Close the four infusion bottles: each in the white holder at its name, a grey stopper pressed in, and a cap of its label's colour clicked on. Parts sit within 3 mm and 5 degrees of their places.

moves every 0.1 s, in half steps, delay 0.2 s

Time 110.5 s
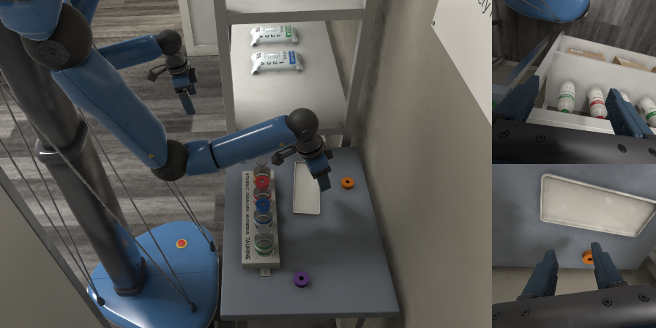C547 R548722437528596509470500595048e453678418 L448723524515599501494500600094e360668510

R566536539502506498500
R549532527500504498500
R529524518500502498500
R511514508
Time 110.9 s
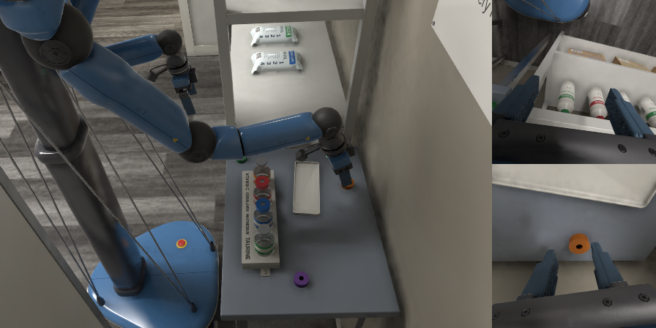C547 R566732448530595508476500597048e472666425 L448723524515599501494500600094e360668510

hold
hold
hold
hold
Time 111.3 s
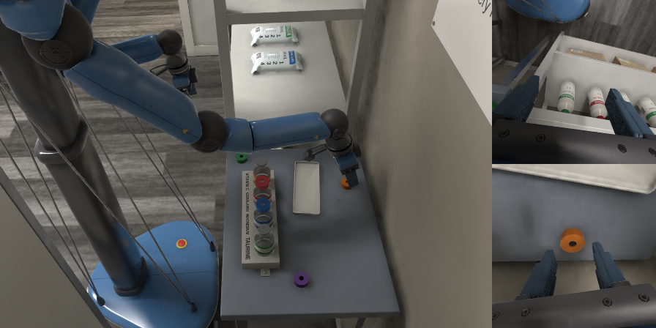C547 R568734450531595507476500597051e474665426 L448723524515599501495500600094e360668510

hold
R502516500
R500530500
R500530500
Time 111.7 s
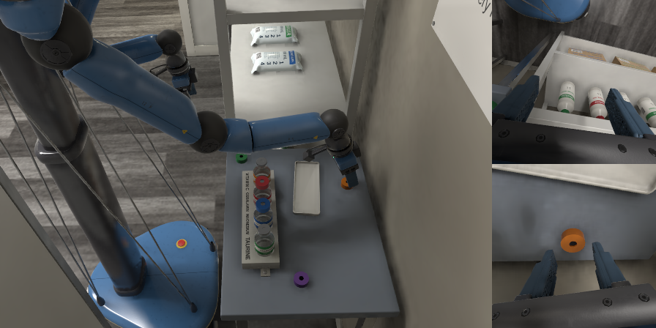C547 R568736450531595507476500597051e474664426 L448723524515599501494500600094e360668510

R500522500
R500512500
hold
hold
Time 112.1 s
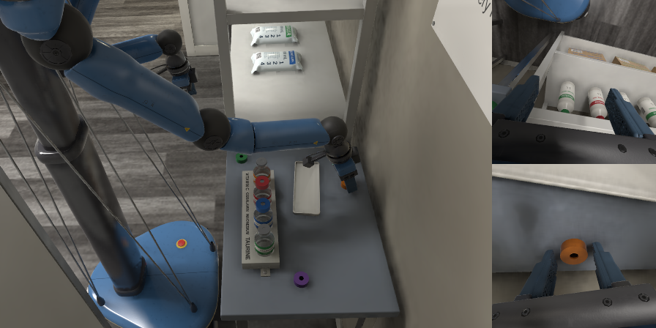C547 R568741450531595507476500597051e476663426 L448723524515599501494500600094e360668510

R500498500500500500460
R500500500500500500460
R500500500500500500460
R500498500500500500460
R500498500500500500490
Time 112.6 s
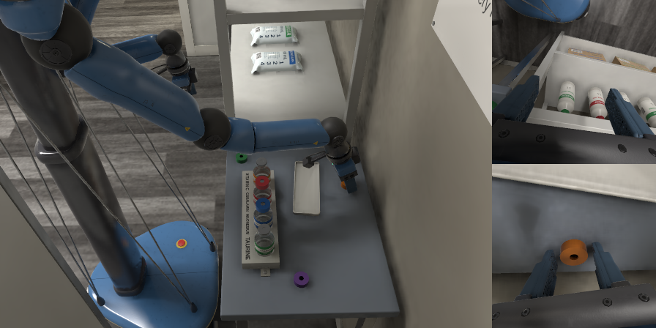C547 R568741450531595507476500597038e476663426 L448723524515599501494500600094e360668510

R498500500500500500490
R498496500500500500490
R500472500
R498448500
